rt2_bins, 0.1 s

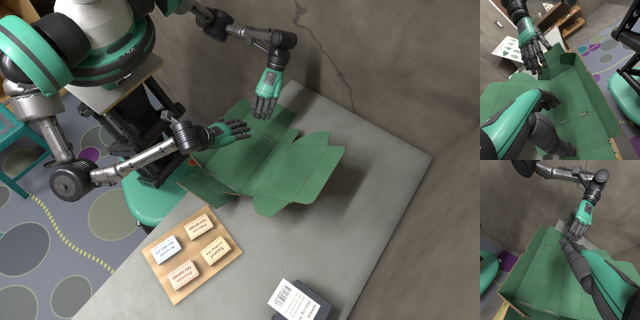R 416 4 947, 0 2 -100, 10 99 2, 30, tips 56 104 74, 26 144 96, 4 153 101, -18 145 97, -40 123 85. L 414 238 919, -1 2 -100, -23 97 3, 84, tips 15 3 125, 21 -97 125, 4 -96 125, -12 -97 122, -28 -98 105. Base. Camera 754 -345 1755, -28 38 -88, 80 61 1

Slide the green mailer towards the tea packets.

0 128 136 120 127 129 128 175 128 128 128 128 128 128 128 128 128 128 128 128 128 128 128 130 149 127 138 130 133 31 128 128 128 128 128 128 128 128 128 128 128 128 128 128 128 128 128 128
